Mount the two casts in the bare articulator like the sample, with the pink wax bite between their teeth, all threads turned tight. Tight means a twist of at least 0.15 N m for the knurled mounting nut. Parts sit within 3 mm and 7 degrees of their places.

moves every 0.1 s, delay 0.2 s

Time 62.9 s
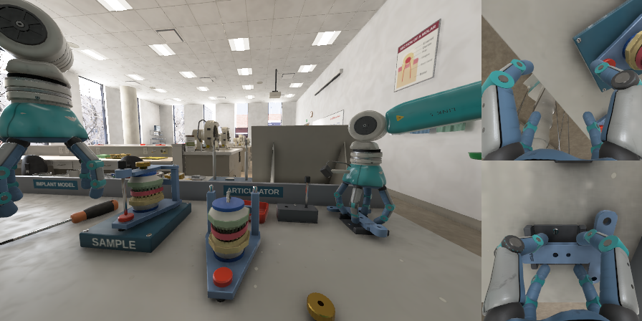C506 R575545344500600500579500562052t500468623i534500623m500533623r467500623e617476287 L429519308500600500490500599096t500555623i554500623m500446623r445500623e377448261

Ri495500500m500495500r506500500
Rt500500499i495500500m500495500r500500499
Rt500506498i494500498m500494498r507500497
Rt500515494i482500493m500482493r520500492
Rt500523490i472500486m500471486r531500485
Rt500524488i469500484m500469483r533500483
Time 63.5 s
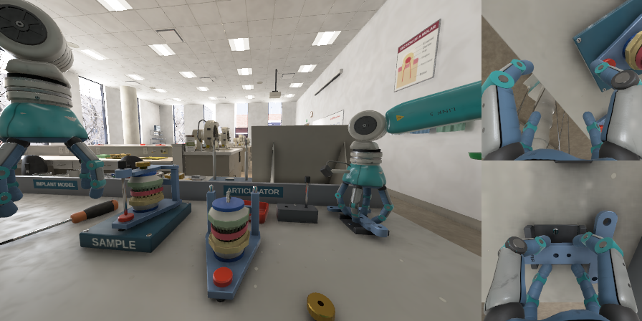C506 R575545344500600500579500562043t500471623i529500624m500528624r471500623e617476287 L429519308500600500490500599096t500555623i554500623m500446623r445500623e377448261

Ri472500485
Ri471500484
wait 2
R499489499
R498476498
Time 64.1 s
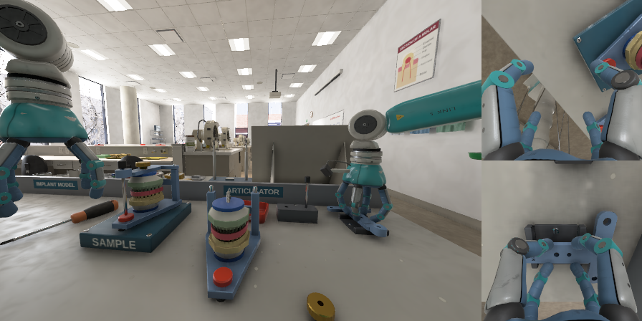C506 R575545344500600500579501562036t500476622i526500622m500526623r474500623e617476287 L429519308500600500490500599096t500555623i554500623m500446623r445500623e377448261

R492461497
R487453494
R481448492
R475447490500499500500
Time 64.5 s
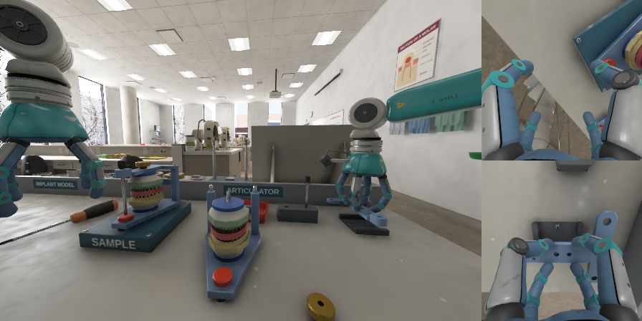C506 R575539344500600499579500562036t500476622i526500622m500526623r474500623e617472286 L429519308500600500490500599096t500555623i554500623m500446623r445500623e377448261

R465452487
R457461483e479478508
R451473481e476483510
R448482480500499500500
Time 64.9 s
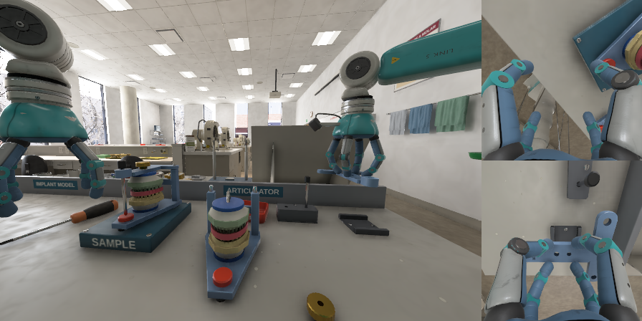C506 R563515340500600500578500562036t500476622i526500622m500526623r474500623e613463287 L429519308500600500490500599096t500555623i554500623m500446623r445500623e377448261

R445490479
R444495478
R444498478500499500500
R444498479
